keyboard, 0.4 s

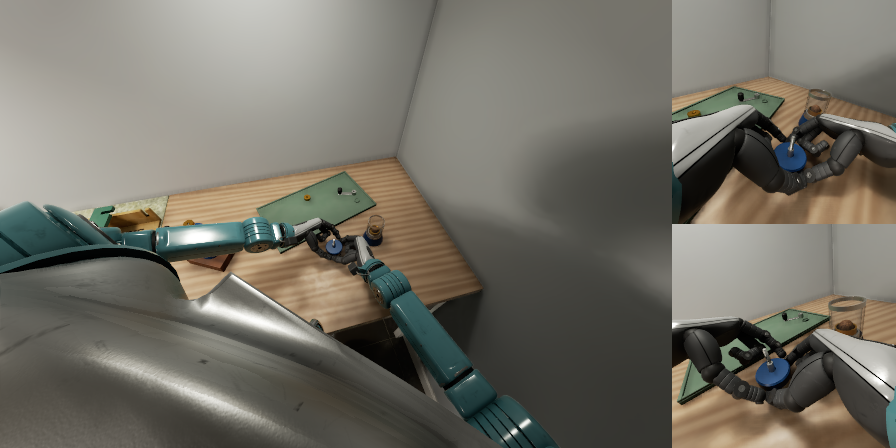R 2 590 335, -77 58 28, 35 0 94, 21, tips 16 22 124, 16 70 125, 6 45 63. L -10 570 338, 68 69 -26, -35 -1 -94, 39, tips 14 -10 124, 15 -84 125, 7 -44 66. Base. Head 30 54. Camera 605, 0 81 59, 100 0 0

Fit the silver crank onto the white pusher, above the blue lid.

R> x15 L> thumb 1 0 0 index 0 3 0 middle 0 1 5
